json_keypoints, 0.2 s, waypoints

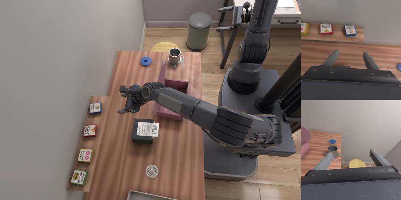R 190 -480 1076, 94 -18 -29, -9 -95 30, 110. L 651 108 1098, 70 -9 -71, -6 -100 7, 73. Base. Camera 410 517 1904, 13 -47 -87, -99 -11 -8
{"right": {"points": [77.2, -457.9, 1110.7, 195.8, -418.0, 1056.3, 183.9, -541.5, 1094.9]}, "left": {"points": [567.3, 119.2, 1183.0, 648.4, 61.7, 1101.2, 654.3, 154.3, 1094.9]}, "base": [0.0, 0.0, 0.000]}

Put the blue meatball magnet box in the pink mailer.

{"right": {"points": [77.4, -458.1, 1110.5, 196.1, -418.0, 1056.2, 184.2, -541.6, 1094.7]}, "left": {"points": [618.7, 88.0, 1185.0, 706.7, 46.6, 1100.6, 698.9, 139.3, 1098.4]}, "base": [-0.2, 0.2, 0.000]}
